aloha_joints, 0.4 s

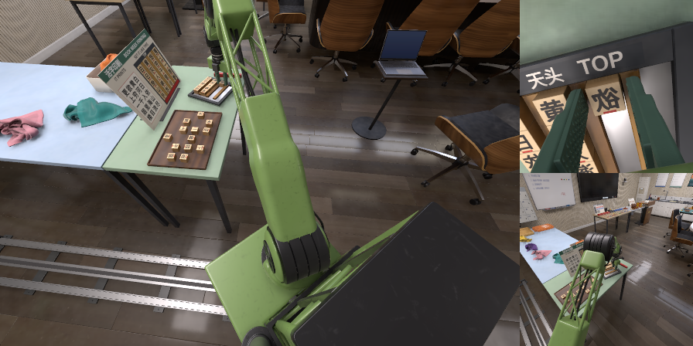R joints 17 53 76 0 51 -137, 987 -280 23, 1 0 -100, -87 -50 0, 37. Torso joints 539. Base. Camera -1 153 669, 47 -33 -82, -57 -82 0
[0.293, 0.925, 1.321, 0.000, 0.888, -2.388, 0.36, 0.539, 0.000, 0.000, 0.000]

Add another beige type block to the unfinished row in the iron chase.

[0.282, 0.867, 1.365, -0.001, 0.901, -2.287, 0.36, 0.539, 0.000, 0.000, 0.000]
